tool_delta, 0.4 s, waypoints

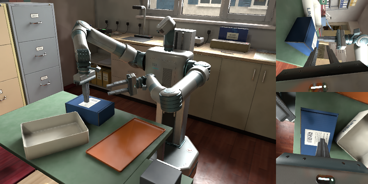R -280 549 1124, 0 100 0, -46 0 -89, 0. L -157 509 1186, -95 15 -28, -10 -98 -18, 40. Base. Camera 1401, 1 40 92, 100 -3 0

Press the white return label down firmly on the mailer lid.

R500472510500500500500 L500505498500500500500 B500500500
